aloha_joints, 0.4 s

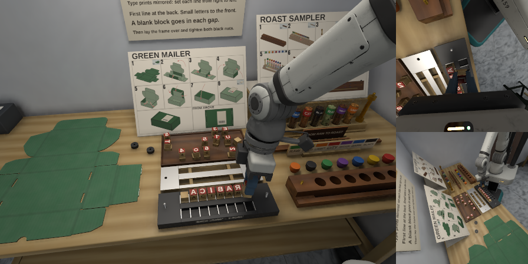R joints 11 8 134 11 42 -64, 396 -35 88, -4 13 -99, -71 69 12, 18. Torso joints 419. Base. Camera 225 261 521, 60 -49 -63, -64 -77 -1
[0.183, 0.146, 2.340, 0.183, 0.729, -1.121, 0.16, 0.419, 0.000, 0.000, 0.000]

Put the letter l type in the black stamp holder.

[0.188, 0.172, 2.401, 0.204, 0.652, -1.339, 0.00, 0.419, 0.000, 0.000, 0.000]
